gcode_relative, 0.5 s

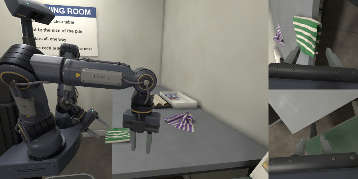R 467 -411 113, 0 0 -100, 91 -42 0, 38. L 321 -125 25, 76 1 -65, -65 0 -76, 70. Base. Camera 381 -817 401, 14 96 -22, 99 -14 1

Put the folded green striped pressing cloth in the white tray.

T1 G91 G1 X2.1 Y-10.6 Z0.3 A-0.3 B0.2 C4.3 S37.5
T2 G91 G1 X3.7 Y-14.4 Z-14.6 A-0.2 B-2.1 C-0.2 S69.7
